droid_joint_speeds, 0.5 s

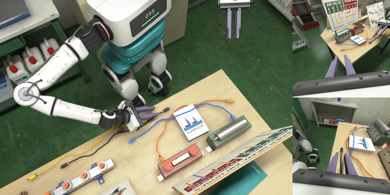R joints 111 89 -139 123 -53 34 -72, 359 -208 58, 22 74 -64, 96 -29 0, 24. L joints 95 108 -97 136 -69 36 -30, 402 266 199, 59 -59 -55, -71 -70 0, 24. Torso joints 390. Base. Camera 689 -480 1136, -34 25 -91, 70 71 -7

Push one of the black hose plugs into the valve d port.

[-0.27, -0.43, 0.03, -0.06, 0.25, -0.44, -0.17, 0.81, 0.01, 0.00, 0.02, 0.00, 0.00, 0.02, 0.01, 0.81, -0.005, 0.000, 0.000, 0.000]
